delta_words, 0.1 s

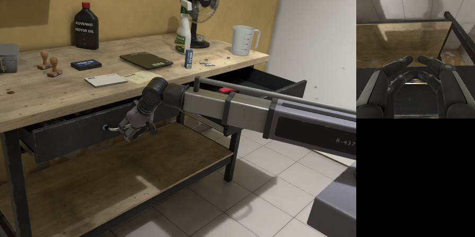R -124 612 1096, -36 85 37, -71 0 -70, 7, tips 18 -12 146, 18 12 147, -18 12 146, -18 -13 147. Camera 645, 4 44 90, 100 -9 0

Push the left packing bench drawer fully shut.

R left 27 up 1 away 27 tipaway 0 open 1t500500500i500501500m500500500r500500500
